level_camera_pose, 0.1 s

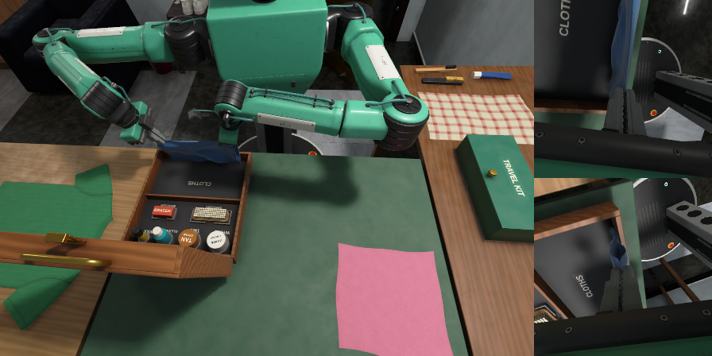R -370 640 585, 29 94 19, 10 -23 97, 2. L -154 636 566, -22 94 26, 11 -24 96, 2. Base. Camera 767, -5 83 56, 100 6 0
R407660396529594519510477597002 L462659391478594526511476596002 B500500500

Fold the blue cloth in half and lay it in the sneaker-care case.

R407666390529594518510478597000 L461665385478594524510478597000
